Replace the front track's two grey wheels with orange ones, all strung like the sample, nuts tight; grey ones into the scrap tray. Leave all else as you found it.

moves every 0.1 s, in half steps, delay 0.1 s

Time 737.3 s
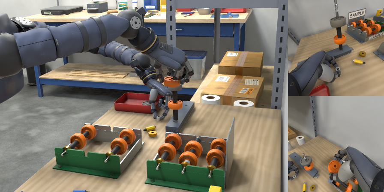C520 R518581500505591540599500488041t515515624i524570626m507572625r490543556l478542551e423546440 L508631553483589459408500539002t515464624i516439625m506455563r490457556l478459551e445581646

L500502500t501495499i500505499
Lt501500500i500501500
Lt500501500i500499500
L500496500t499503500i500497500
L498478499t499503500i500496500
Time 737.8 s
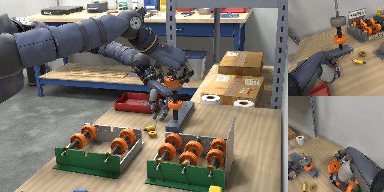C520 R518581500505591540599500488041t515515624i524570626m507572625r490543556l478542551e423546440 L508631553483589459408500539005t516466624i516438625m506455563r490457556l478459551e445581646

L500454500t500509500i500492500m500500502r500501502l500501502
L510432498500490500500t500517500i500484500m500503504r500503503l500501504
L519420491500480500500t500522500i500480500m500500506r500501505l500501503
L531408485500468500500i500486500m500500506r500501503l501501505e521460483
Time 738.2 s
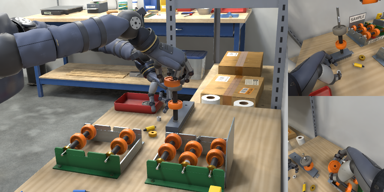C520 R518581500505591540599500488041t515515624i524570626m507572625r490543556l478542551e423546440 L509622553484589458407500536019t515476624i516428625m506456565r490458558l478460553e445578646

L538402482500458500500m500500506e528452471
L539404476500456500500m500500505r500500502l501501504
L537416466500460500500r500500502l500500502
L526450455500474500500r500500502
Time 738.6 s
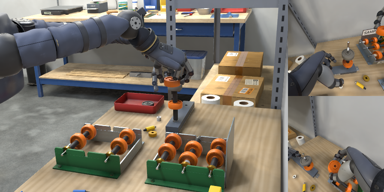C520 R518581500505591540599500488041t515515624i524570626m507572625r490543556l478542551e423546440 L517602549496589455400500508041t515492624i516414625m506457573r490459562l479461558e451569640

L512484448500488500500r500500502
L505504450r500500502
L501506457r500500502
L500504476
